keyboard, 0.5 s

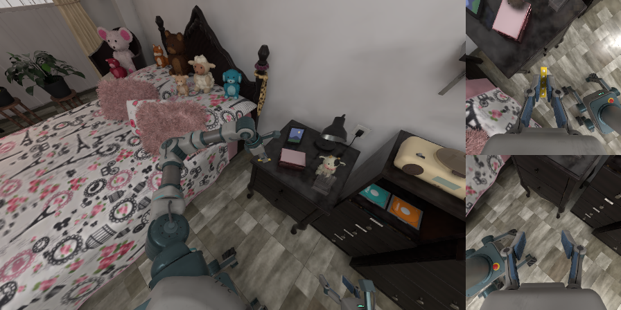R 335 667 -11, 2 76 64, 100 0 -4, 66. L 146 581 438, 46 88 4, 8 1 -100, 11. Base. Head 57 52. Camera 1462, 0 79 62, 100 0 0

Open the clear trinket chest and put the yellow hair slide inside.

L> x5 B 109 -29 -6.3
